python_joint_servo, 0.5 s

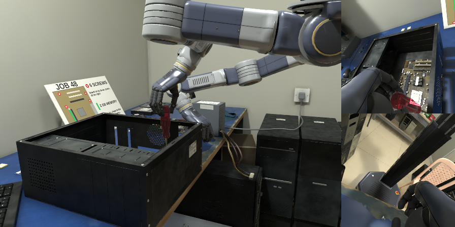R joints 2 69 -80 35 90 -109 -144, 483 -74 51, 0 0 -100, -100 2 0, 8, tips 18 31 106, 18 64 108, 6 44 74, -10 41 66, -21 39 60. L joints 25 98 -97 97 65 -96 121, 515 119 215, 3 -9 -100, -68 -73 4, 24, tips 16 -28 124, 21 -68 125, 4 -66 124, -13 -62 121, -28 -64 109. Torso joints 665. Base. Camera 33 822 411, 53 -81 -24, -84 -55 -2
right.servo_j([0.037, 1.197, -1.388, 0.619, 1.575, -1.899, -2.511])
right.gripper.move(0.008)
right.move_thumb(0.018, 0.031, 0.106)
right.move_index(0.018, 0.064, 0.108)
right.move_middle(0.006, 0.044, 0.074)
right.move_ring(-0.010, 0.041, 0.066)
right.move_little(-0.021, 0.039, 0.060)
left.servo_j([0.428, 1.707, -1.688, 1.696, 1.130, -1.679, 2.110])
left.gripper.move(0.024)
left.move_thumb(0.016, -0.028, 0.124)
left.move_index(0.021, -0.068, 0.125)
left.move_middle(0.004, -0.066, 0.124)
left.move_ring(-0.013, -0.062, 0.121)
left.move_little(-0.028, -0.064, 0.109)
torso.move(0.665)
base.move(0.000, 0.000, 0.000)

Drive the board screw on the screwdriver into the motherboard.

right.servo_j([0.039, 1.198, -1.388, 0.624, 1.576, -1.900, -2.507])
right.gripper.move(0.009)
right.move_thumb(0.018, 0.030, 0.107)
right.move_index(0.018, 0.063, 0.108)
right.move_little(-0.021, 0.039, 0.059)
left.servo_j([0.114, 1.814, -1.979, 1.186, 1.731, -1.839, 2.776])
left.gripper.move(0.009)
left.move_thumb(0.020, -0.058, 0.112)
left.move_index(0.020, -0.046, 0.117)
left.move_middle(0.005, -0.058, 0.122)
torso.move(0.664)
